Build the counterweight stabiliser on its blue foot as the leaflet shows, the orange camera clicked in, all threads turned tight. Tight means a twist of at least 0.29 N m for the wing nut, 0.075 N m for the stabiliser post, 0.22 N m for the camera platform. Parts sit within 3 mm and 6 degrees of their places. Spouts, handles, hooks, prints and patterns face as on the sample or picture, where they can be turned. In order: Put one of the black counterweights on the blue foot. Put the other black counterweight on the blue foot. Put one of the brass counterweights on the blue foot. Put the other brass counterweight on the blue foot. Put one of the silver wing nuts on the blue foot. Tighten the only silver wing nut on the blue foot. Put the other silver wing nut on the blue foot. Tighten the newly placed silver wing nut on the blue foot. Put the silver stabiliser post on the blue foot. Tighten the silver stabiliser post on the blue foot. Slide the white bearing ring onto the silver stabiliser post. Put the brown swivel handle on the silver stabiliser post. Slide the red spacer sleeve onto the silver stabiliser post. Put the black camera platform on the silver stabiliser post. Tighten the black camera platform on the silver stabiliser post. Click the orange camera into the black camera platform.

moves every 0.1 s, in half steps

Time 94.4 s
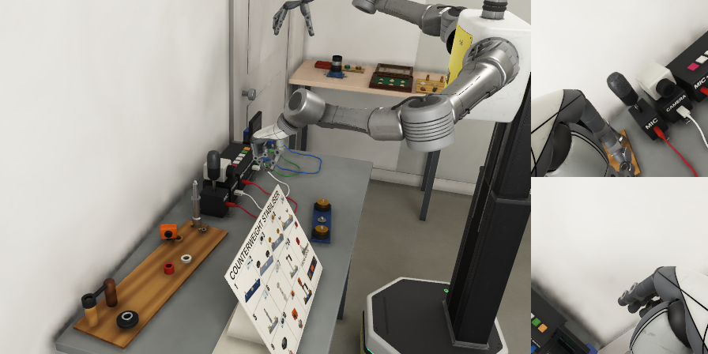C528 R526592696500600500401500515104t509490633i525612635m507613635r489613631e601571757 L503661572499600500592500462003t516464634i517438636m507451568r489453560e588595497

hold
R504502499 L502502500
R502516502e495520497 L502516502e495520505
R503534504e495538497 L503532504e495538505
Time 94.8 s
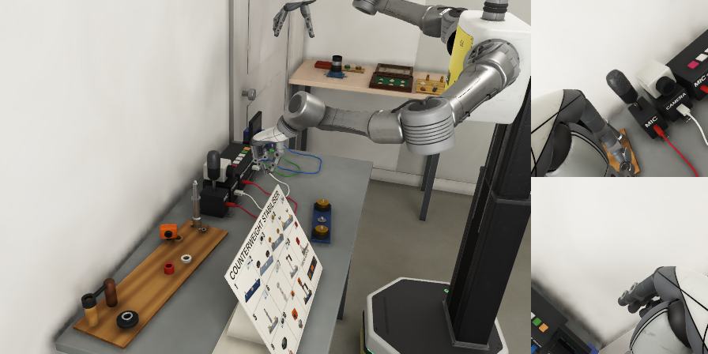C528 R526594695500600500401500515104t509490633i525612635m507613635r489613631e601572757 L503662571499600500592501462003t516464634i517438636m507451568r489453560e587596497

R502548502e498548498 L502546502e497550505
R502546502e498546498 L502546500e497548505
R502542500e498542498 L504542499e497544505
R504534499e497538496 L504534501e495538505
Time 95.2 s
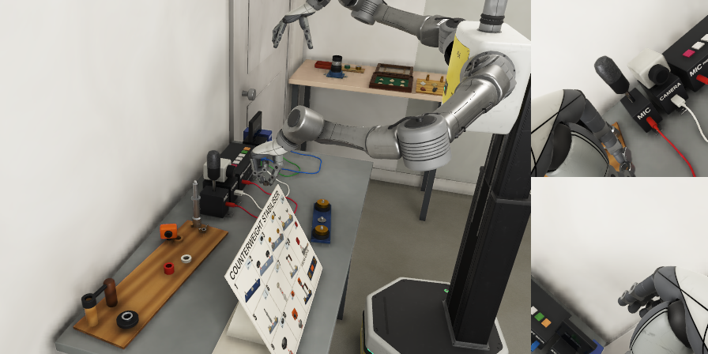C528 R525605695500600500401500515104t509490633i525612635m507613635r489613631e601581757 L503673571500600500592501462003t516464634i517438636m507451568r489453560e587606497

R504526501e495536495 L504526501e494534503
R504512501e495526495 Le496526503
R502502502
hold
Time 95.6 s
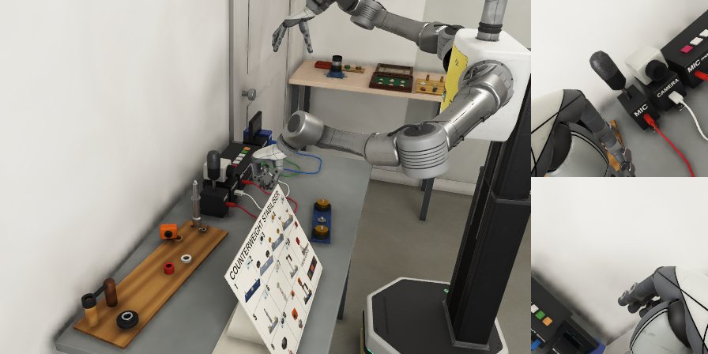C528 R525607695500600500401500515104t509490633i525612635m507613635r489613631e601586757 L503675571499600500592501462003t516464634i517438636m507451568r489453560e588610497

hold
hold
L502502498500508500500
L503504495500518500500
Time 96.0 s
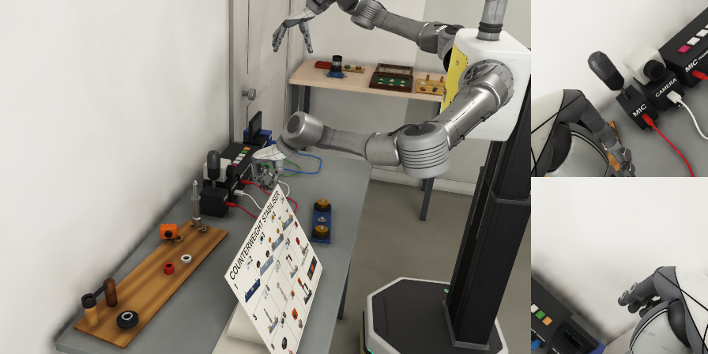C528 R526607695500600500401500515104t509490633i525612635m507613635r489613631e601586757 L503676571500600500591500458003t516464634i517438636m507451568r489453560e588610497

L512504500500528500500
L524506510500534500500
L540506524500538500500
L553506538500540500500
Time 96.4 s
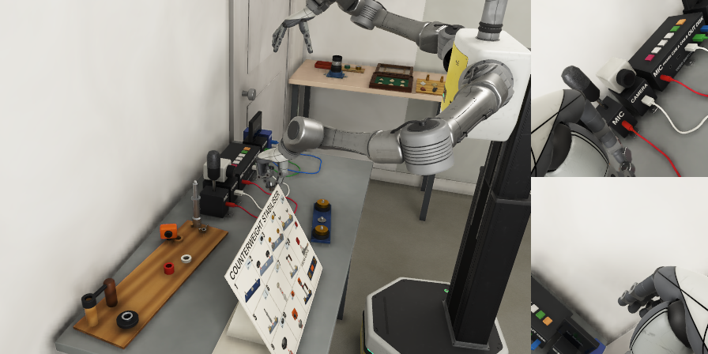C528 R526607695500600500401500515104t509490633i525612635m507613635r489613631e601586757 L509678574499600500577501437003t516464634i517438636m507451568r489453560e589607496

L565508550500540500500
L572512559500540500500e493496505
L579518564500540498500
L584520567500540498500
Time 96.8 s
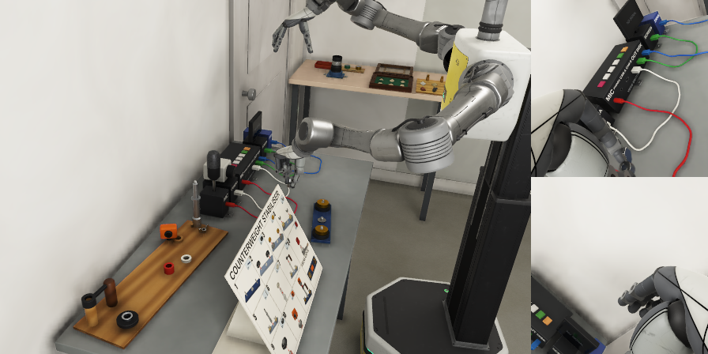C528 R526607695500600500401500515104t509490633i525612635m507613635r489613631e601586757 L524681586499600500556500417003t516464634i517438636m507451568r489453560e588606496

L588528569500540498500
L588536569502540498500
L587546563502538498500
L582552556500538500500
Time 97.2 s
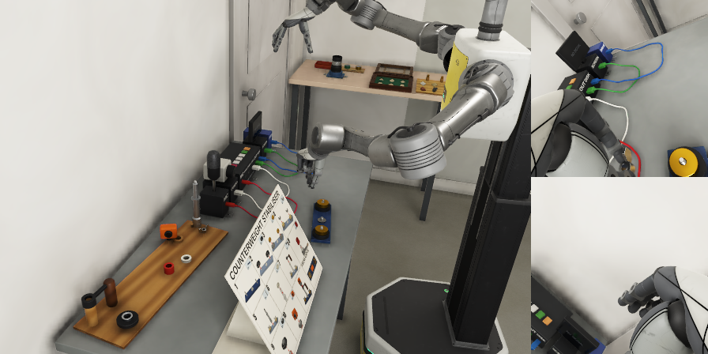C528 R526607695500600500401500515104t509490633i525612635m507613635r489613631e601586757 L541689600500600500531500405003t516464634i517438636m507451568r489453560e585612499

L572558543500536500500
L560558531500532500500
L541546518500524498500
L526532510500514498500
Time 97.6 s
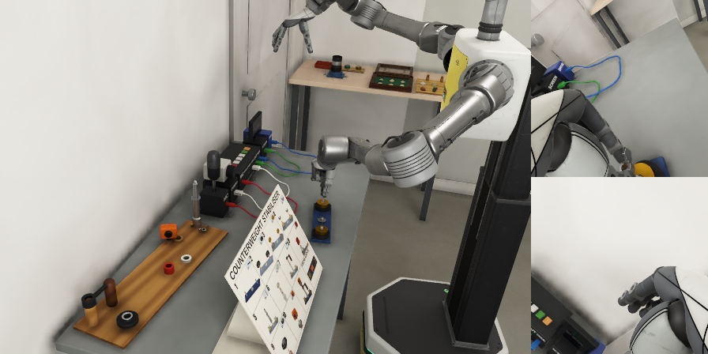C528 R526607695500600500401500515104t509490633i525612635m507613635r489613631e601586757 L552700605500600500510500401003t516464634i517438636m507451568r489453560e583619503

L513516504502506500500
hold
R504498499 L504498499
hold
L502498500
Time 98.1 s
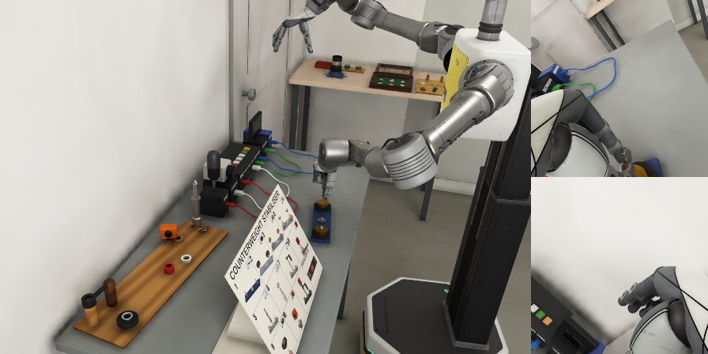C528 R526607695500600500401500515104t509490633i525612635m507613635r489613631e601586757 L553702606500600500509500400003t516464634i517438636m507451568r489453560e583620504

L499500496
L497500492498500500500
L495502493
L497504496
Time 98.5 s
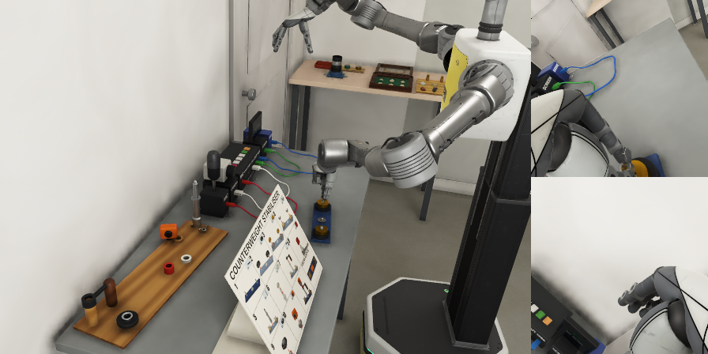C528 R526607695500600500401500515104t509490633i525612635m507613635r489613631e601586757 L552702604500600500509500400003t516464634i517438636m507451568r489453560e583620503

L500508500
L502510500
L504510499
L504508499
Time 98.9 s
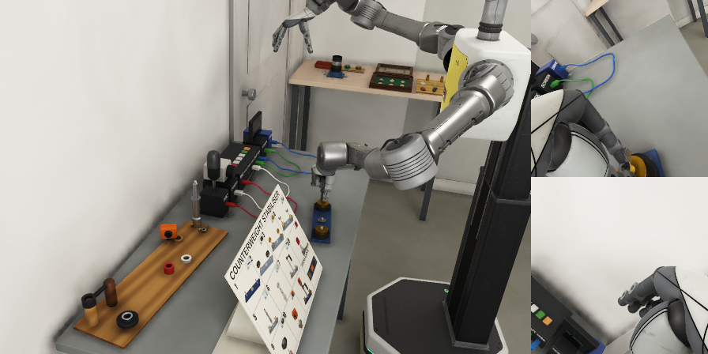C528 R526607695500600500401500515104t509490633i525612635m507613635r489613631e601586757 L552704604500600500509500400004t516464634i517438636m507451568r489453560e583621504

hold
L504502501
hold
hold
L504504499500536498500
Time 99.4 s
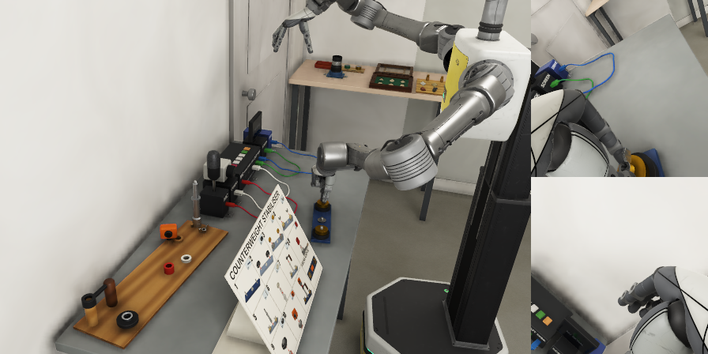C528 R526607695500600500401500515104t509490633i525612635m507613635r489613631e601586757 L552705604500600500507500400003t516464634i517438635m507451568r489453560e583621504

L502504500498568498500
L500500502500568500500
L502498502500538500500
hold
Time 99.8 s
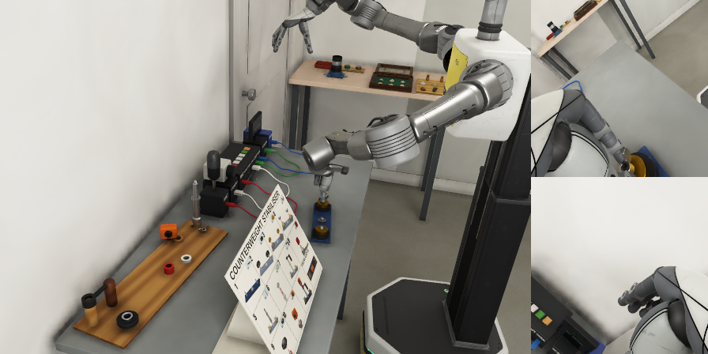C528 R525608695500600500401500515104t509490633i525612635m507613635r489613631e601586757 L552705604500600500470500405004t516465634i517438635m507451568r489453560e574612511

L502500500
hold
hold
R501500496496500501500
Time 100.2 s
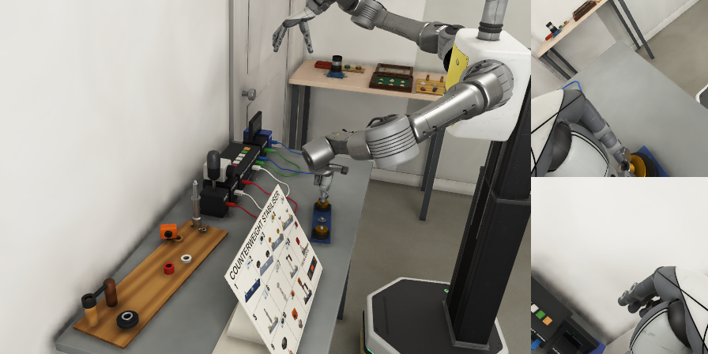C528 R526607695500600500401500515104t509490633i525612635m507613635r489613631e601586757 L552705604500600500470500405004t516465634i517438635m507451568r489453560e574612512

R502504486488502500500e498504498
R504506473480504501500e503508504
R506506463472506501500e503510504
R508506452461508498500e503520506
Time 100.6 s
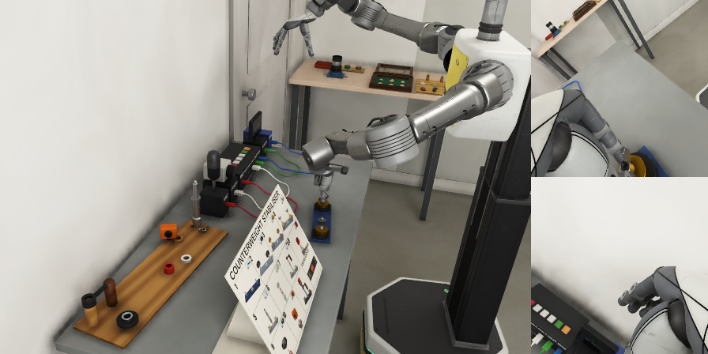C528 R526609688500599484402503518104t509490633i525612635m507613635r489613631e601587758 L552705604500600500470500405004t516465634i517438635m507451568r489453560e574612512

R509504442451510496500e503524506
R511500433441512495500e508524509
R515494429432518491500e510528511
R518482424422522482500e510530511
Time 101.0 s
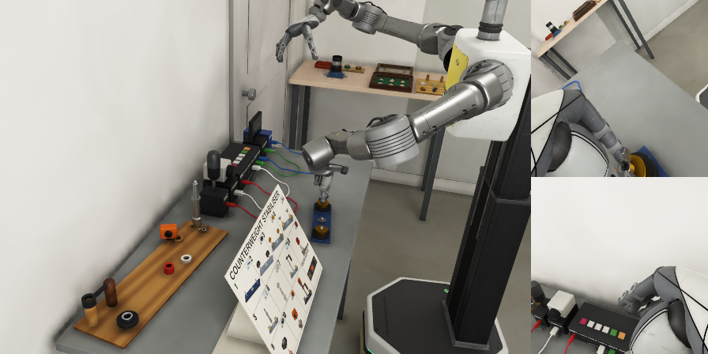C528 R528608672501582443405518524104t509490633i525612635m507613635r489613631e603591759 L552705604500600500470500405004t516465634i517438635m507451568r489453560e574612512

R520470426413526476500e512530510
R519456430406528469500e514534514
R515444443398532458500e516536514
R507430458392536449500e519536515
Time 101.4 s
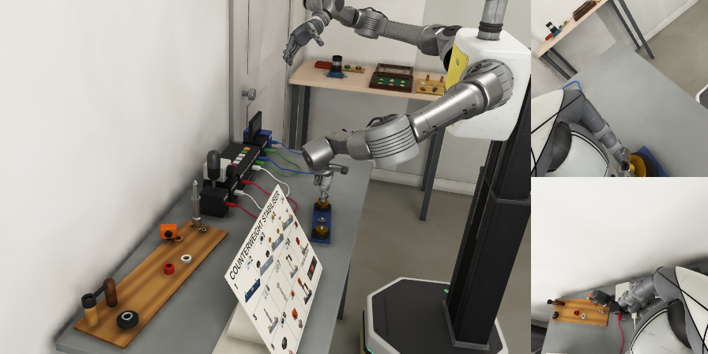C528 R531596657498528404420557518104t509490633i525612635m507613635r489613631e606597762 L552705604500600500470500405004t516465634i517438635m507451568r489453560e574612512

R499424480386538437500e521540515
R487422504381538428500e523548515
R471424531376540421500e525544514
R457442558372540413500e524546512
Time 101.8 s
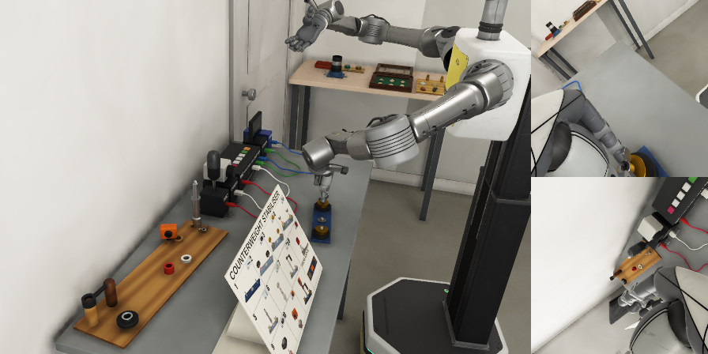C528 R526577659465456418460587471104t509490633i525612635m506613635r489613631e611604765 L552705604500600500470500405004t516465634i517438635m507451568r489453560e574612512

R445460584370538408500e529544516
R440482603365536404500
R441498613359534405500
R455502607355530408500
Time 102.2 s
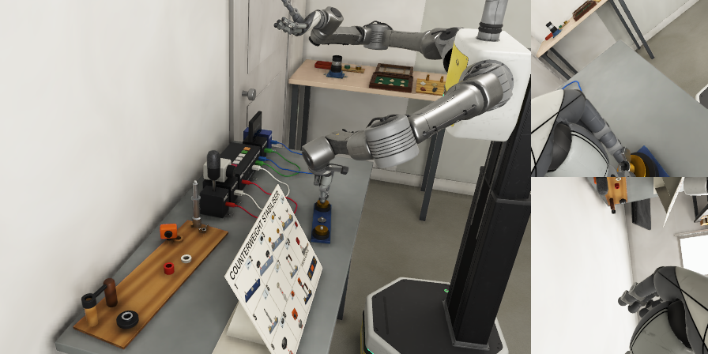C528 R511574683414451487492538408104t509490633i525612635m507613635r489613631e617610769 L552705604500600500470500405004t516465634i517438635m507451568r489453560e574612512

R471504584358526414500
R490508552372522422500
R502522526387520425500e489498494
R510540511399520425500
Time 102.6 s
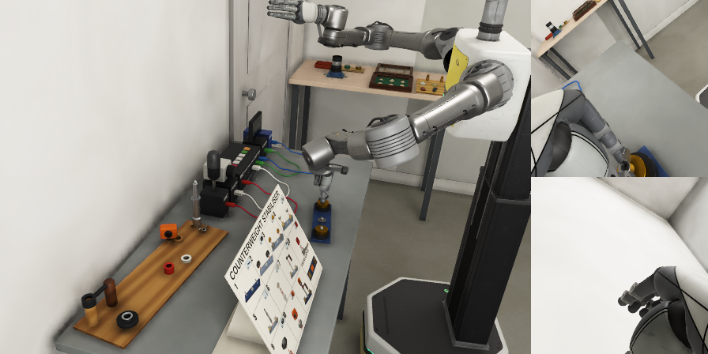C528 R508578695402504520480466408104t509490633i525612635m506613635r489613631e618610769 L552705604500600500470500405004t516465634i517438635m507451568r489453560e574612512

R511552504409524426500
R509552503419530428500
R505550505430536428500
R505544507438540431500e460466476
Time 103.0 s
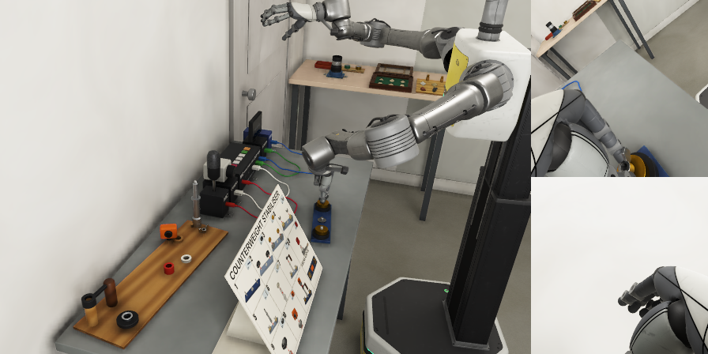C528 R510592696424563517439441447104t509490633i525612635m506613635r489613631e613607766 L552705604500600500470499405004t516465634i517438635m507451568r489453560e574612512

R511542508447542436500e459462474
R519538505456542442500e464466476
R529532501467540447500
R534526498474536452500
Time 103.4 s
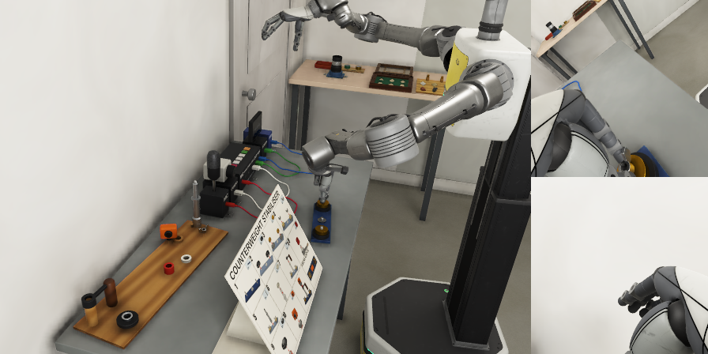C528 R515603697467594507406468491104t509490633i525612635m506613635r489613631e606601762 L552705604500600500470500405004t516465634i517438635m507451568r489453560e574612512

R536520496481530457500
R536514494486526464500
R534508495491522469500
R530506497496518474500
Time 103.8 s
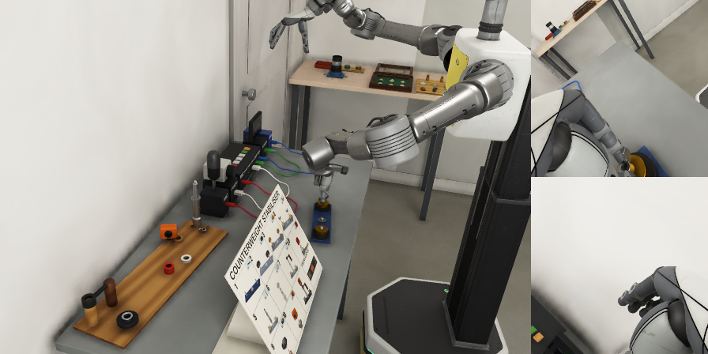C528 R523606696492600501401492510104t509490633i525612635m506613635r489613631e602597758 L552705604500600500470500405004t516465634i517438635m507451568r489453560e574612512

R524504498497512482500
R516502497498508488500
hold
R504498499
